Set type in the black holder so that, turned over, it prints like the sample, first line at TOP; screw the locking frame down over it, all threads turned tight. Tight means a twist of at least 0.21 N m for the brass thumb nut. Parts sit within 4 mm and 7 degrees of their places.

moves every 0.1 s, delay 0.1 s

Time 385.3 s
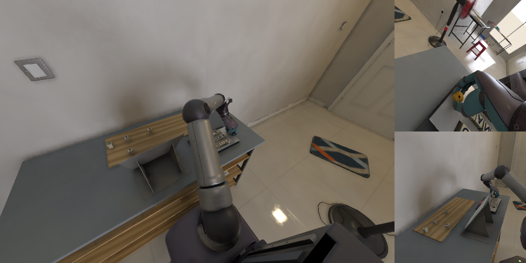C544 R554655406500600501559501420019t515528624i524562625m506563625r489543556l478542551e501575349 E469544

R500499498499546501500
R500499498499531501500t501518494r500501500
R500499498499517501500
hold
hold
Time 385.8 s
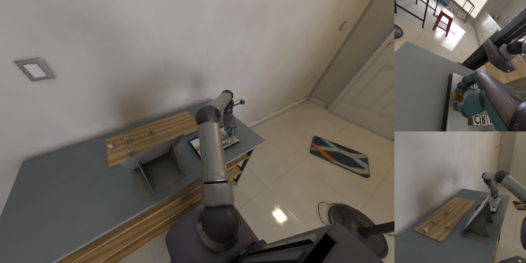C544 R554655405500600500518500402019t515528624i524562625m506563625r490543556l478542551e510583354 E469544

hold
R500498499t501517495i499493498m500493497
Rt500508498i499497499m500497499
R499497499t500499500i500501500m500501500
R499497499501499500500t500497500i500503500m500502500
R499497500501493500500t500496500i500504500m500504500
R499498500500484500500t500493500i500508500m500508500r500499502l500499501
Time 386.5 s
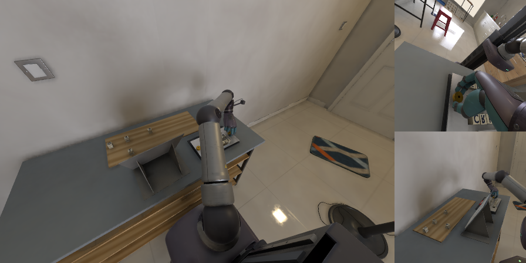C544 R554654406500600500519500402025t515525624i524565625m506566625r490543556l478542551e510582354 E469544

R500499500500468500500t500495500r500498506l501498505e480483489
R499499500500453500500t500498500m500504500r500499504l501499503
R499499499500441500500r500498506l501498506
R498499499500435500500r500499505
R499498499500433499500
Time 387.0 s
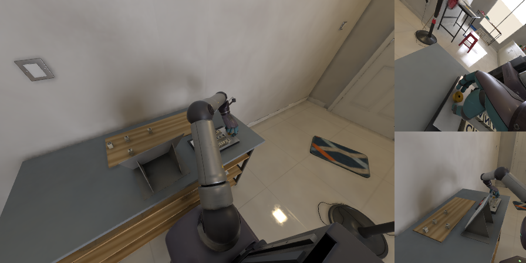C544 R554654406499600500575501433036t515521624i524572625m506572625r490540563l478539557e499571346 E469544

R499498499500433499500l500500502
R499499499500433499500r500500501
R498499498500432499500e510456459
R498500498501432500500
R498499498501433500500
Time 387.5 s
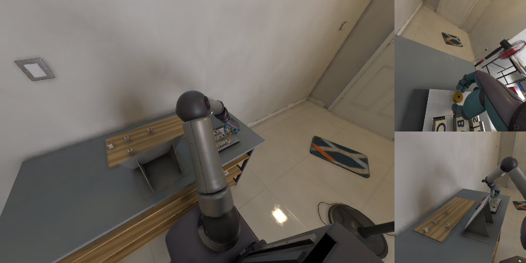C544 R554654406500600499597501524036t515521624i524572625m506572625r490540566l478539559e499553330 E469544

R499500498501438500500
R499499499501444500500
R500499499501450500500
R500498499502456500500e568489478
R501498499502461500500e569495479
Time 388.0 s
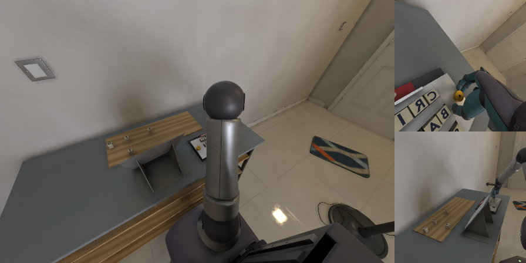C544 R553655406500600499550501587036t515521624i524572625m506572625r490540566l478539559e521543319 E469544

R500498499501464501500e571501479
R501498499501464501500
R501498500501462501500e580516477
R501498499501461501500i499501500
R500498500501458501500
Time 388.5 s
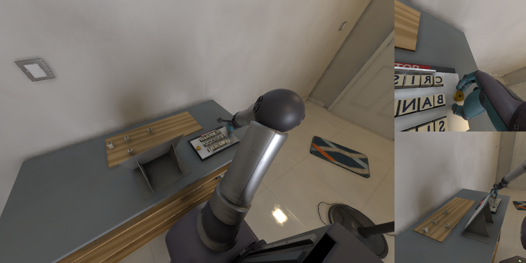C544 R553655405501600499498501600036t515521624i524572625m506572625r490540566l478539559e551547311 E469544

R501497500501450501500e581546483
R502497500501442501500i500500501
R503497500501436502500
R503497499501433502500
R502498499501433502500
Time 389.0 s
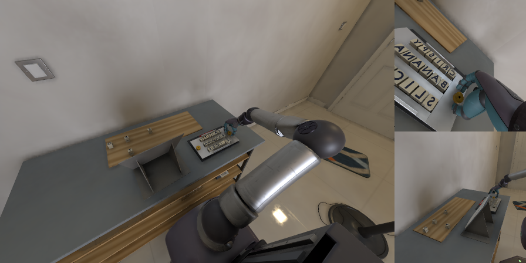C544 R553654406501600500426501567036t515521624i523573626m506572625r490540566l478539559e580569309 E469544

R502499499500433501500i500500499
R501500499500433501500
R501500499499433500500
R500500499499434500500
R500499499499438500500
